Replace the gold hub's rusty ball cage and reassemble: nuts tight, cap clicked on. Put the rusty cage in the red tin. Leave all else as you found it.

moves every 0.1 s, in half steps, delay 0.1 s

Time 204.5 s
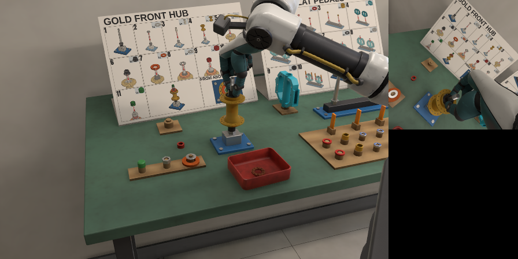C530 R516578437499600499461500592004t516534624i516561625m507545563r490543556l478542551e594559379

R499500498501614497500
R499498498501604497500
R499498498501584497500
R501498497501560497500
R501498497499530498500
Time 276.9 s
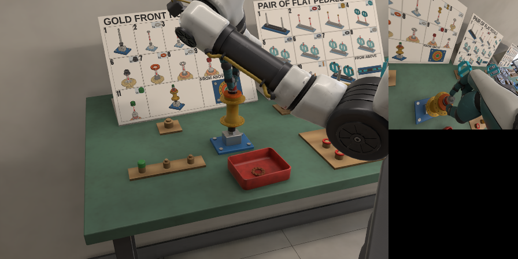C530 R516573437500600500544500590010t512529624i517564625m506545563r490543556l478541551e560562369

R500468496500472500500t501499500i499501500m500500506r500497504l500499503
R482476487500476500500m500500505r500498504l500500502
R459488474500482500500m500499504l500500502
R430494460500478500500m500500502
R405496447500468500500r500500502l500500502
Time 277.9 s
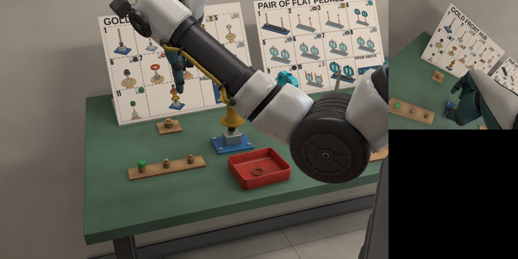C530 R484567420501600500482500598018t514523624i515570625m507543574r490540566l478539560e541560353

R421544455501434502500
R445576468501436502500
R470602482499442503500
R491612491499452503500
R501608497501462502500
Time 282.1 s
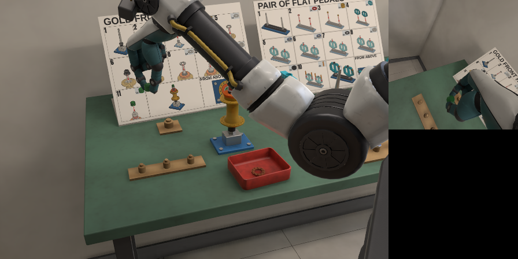C530 R473565414500600500428500569004t515534624i516559625m507545563r490541556l478541551e544560357

R619494560499514498500
R615498558499514498500
R606500553500512500500
R594500546500510500500
R566506531
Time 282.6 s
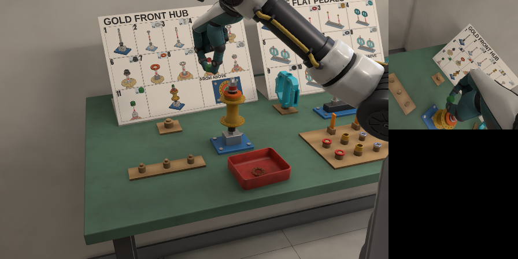C530 R506562432500600501439500580004t515534624i516559625m507545563r490543556l478542551e578559379

R538514517500504500500
R514514506
R503504501
hold
hold
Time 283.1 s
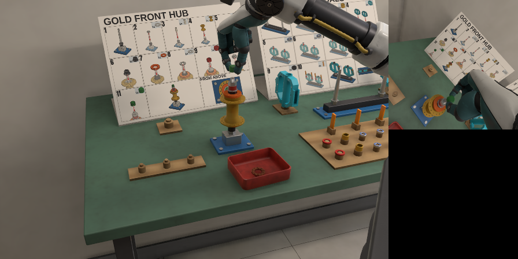C530 R516565437500600500442500582004t515534624i516559625m507545563r490543556l478542551e597551387

hold
hold
R498508496
R497518495
R498516496
R499508498
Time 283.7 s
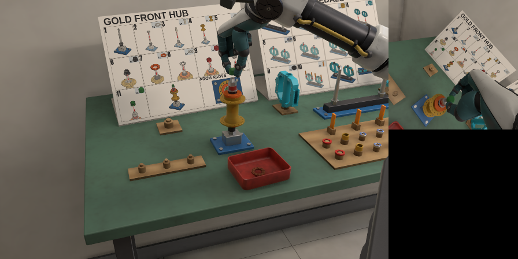C530 R516567437500600500442500582004t515534624i516559625m507545563r490543556l478542551e597553386

R501506497
R501504497
hold
R498500496
hold
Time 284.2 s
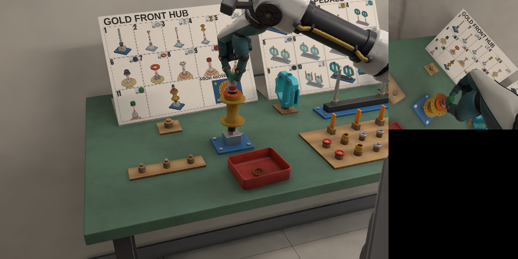C530 R516569437500600500442500582003t515534623i516560625m507545563r490543556l478542551e597553385

hold
Rt502515495i503485494
Rt503524490i504476489m500500501r500500501
R499504498t504527488i505473487
R501510497500498500500t504527488m499500500
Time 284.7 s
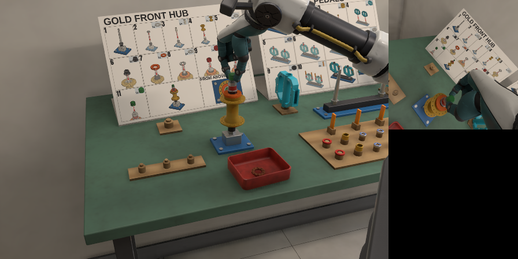C530 R516569437500600500442500582003t515534623i517559625m507545563r490543556l478542551e597554385

R501514497t506526489i503473487m500500499r500500499
R500514500
R500514500
R502512499
hold
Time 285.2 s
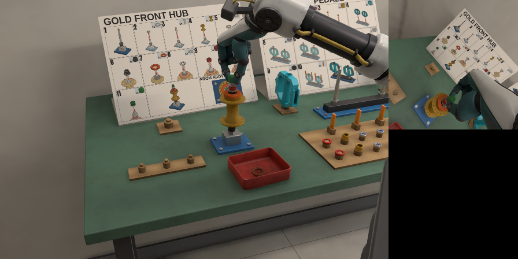C530 R516571437499600501441499581002t514535623i516559625m507545563r490543556l478542551e597554384

hold
R502506499
R502502499
R499496498
R499492498
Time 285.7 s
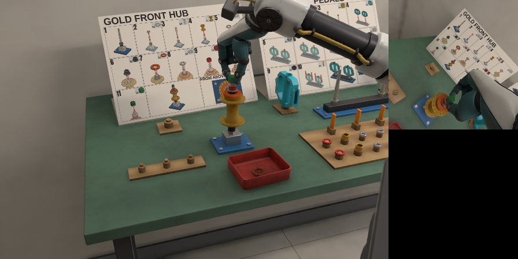C530 R516571437499600501441499581002t515535623i516559625m507545563r490543556l478542551e598554384

R501492497
hold
hold
Rt503521492i504480492
Rt501507498i501493498
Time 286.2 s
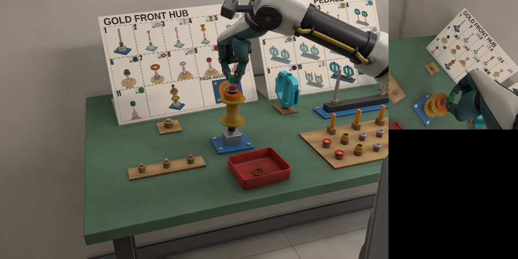C530 R516571437500600500441500581002t515534623i516559625m507545563r490543556l478542551e598553385

Rt500499500i499501500
R498492496t499497500i497503500
R499476498t500495500i499504500
R500456496t500484500i499516500m500499505r500500503l501498502
R496442484m500499504r500499504l500499502
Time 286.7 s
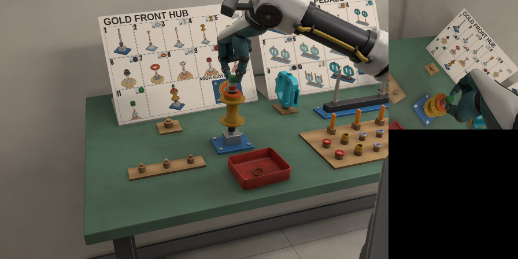C530 R516569437500600500441500581008t515531624i516563625m507545563r490543556l478542551e598553385

R490440467t500490500i500510500m499499509r500498507l501498505
R480450436i500502500r500499504l500499504
R474462410m500500506r500501504
R470472398m500500503r500500502l500500502
R471478405r500500502
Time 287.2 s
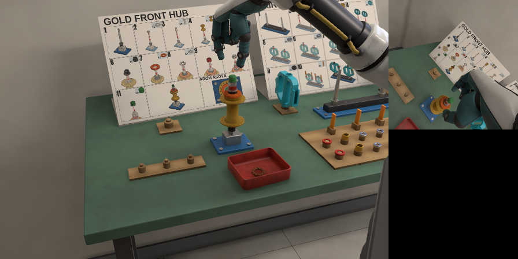C530 R514557428500600500442499581028t515517624i515576625m506543572r490541562l478539556e586557382

R479486430l500500502
R489492456r500499501
R496496479r500499501
R498496492l501500501
Rr500500501
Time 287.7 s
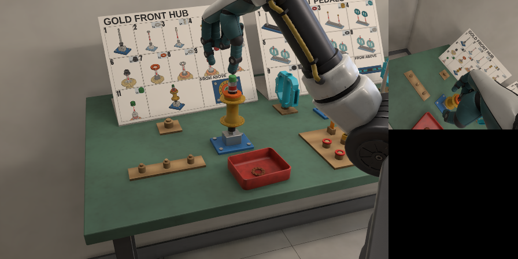C530 R508553409500600500442499581028t515517624i515576625m506543574r490541565l478539559e565566363

hold
hold
hold
hold
R498498496
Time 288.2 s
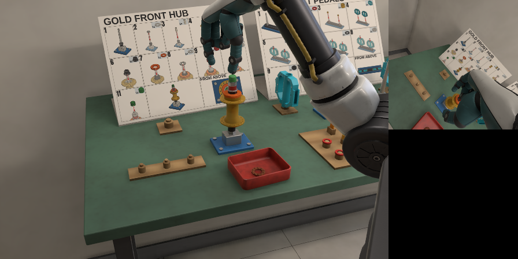C530 R508553409500600500441500581028t515517624i515576625m506543574r490541566l479539559e564566363

hold
hold
hold
hold
hold
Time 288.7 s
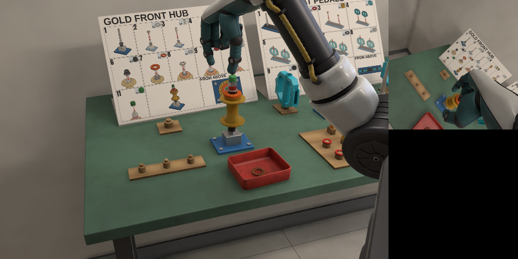C530 R508553409500600500441500581028t515517624i515576625m506543574r490541566l479539559e564566363

hold
hold
hold
hold
hold
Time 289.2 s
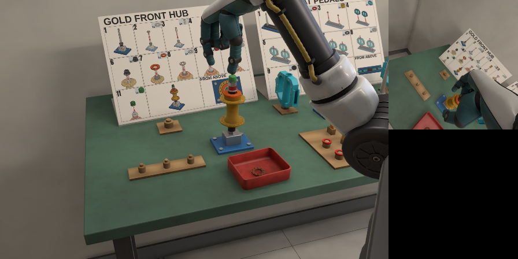C530 R508553409500600500441500581028t515517624i515576625m506543574r490541566l479539559e564566363

done
